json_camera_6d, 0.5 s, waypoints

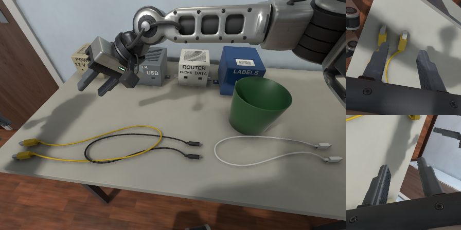R -197 -66 392, -76 49 42, -55 -15 -82, 40. L -424 36 387, 25 62 75, -19 -72 66, 42. Base. Head -9 47. Camera 1185, 0 -68 -74
{"right": {"position": [-0.197, -0.066, 0.392], "rotation": [0.341, 0.859, -0.381, -0.549, -0.147, -0.823], "gripper": 0.040}, "left": {"position": [-0.424, 0.036, 0.387], "rotation": [-0.949, 0.310, 0.059, -0.195, -0.723, 0.663], "gripper": 0.042}, "base": [0.000, 0.000, 0.000], "head": [-0.158, 0.828]}

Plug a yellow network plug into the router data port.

{"right": {"position": [-0.196, -0.066, 0.392], "rotation": [0.339, 0.860, -0.381, -0.550, -0.147, -0.822], "gripper": 0.040}, "left": {"position": [-0.420, 0.048, 0.402], "rotation": [-0.949, 0.310, 0.059, -0.195, -0.722, 0.664], "gripper": 0.030}, "base": [-0.001, 0.000, 0.000], "head": [-0.151, 0.815]}
